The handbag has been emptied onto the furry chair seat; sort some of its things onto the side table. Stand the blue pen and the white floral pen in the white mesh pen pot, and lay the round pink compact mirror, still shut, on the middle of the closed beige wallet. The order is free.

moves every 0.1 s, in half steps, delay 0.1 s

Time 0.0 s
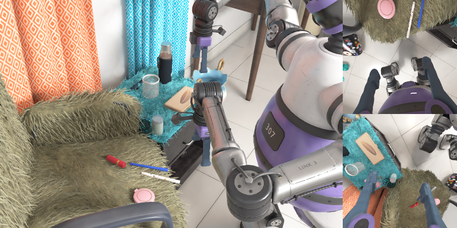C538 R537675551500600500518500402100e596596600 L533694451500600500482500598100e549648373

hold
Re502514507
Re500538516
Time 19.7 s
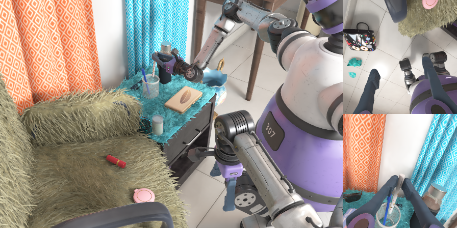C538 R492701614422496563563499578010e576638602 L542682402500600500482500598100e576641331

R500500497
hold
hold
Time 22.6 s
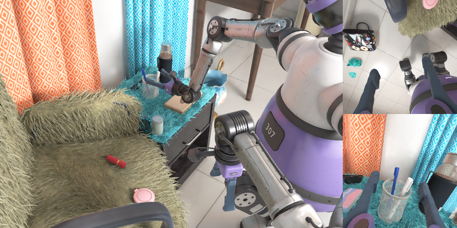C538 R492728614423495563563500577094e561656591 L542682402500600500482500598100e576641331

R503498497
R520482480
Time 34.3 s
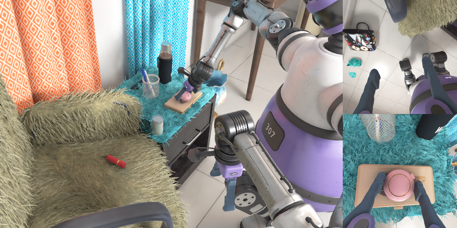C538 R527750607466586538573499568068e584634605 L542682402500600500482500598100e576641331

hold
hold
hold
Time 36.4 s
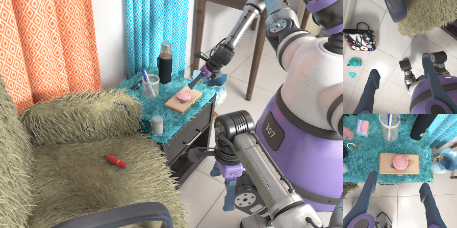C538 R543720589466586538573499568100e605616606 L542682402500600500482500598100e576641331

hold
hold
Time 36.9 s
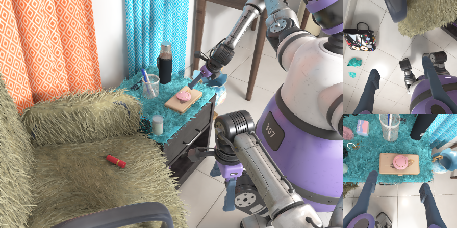C538 R543720589466586538573499568100e605616606 L542682402500600500482500598100e576641331

done
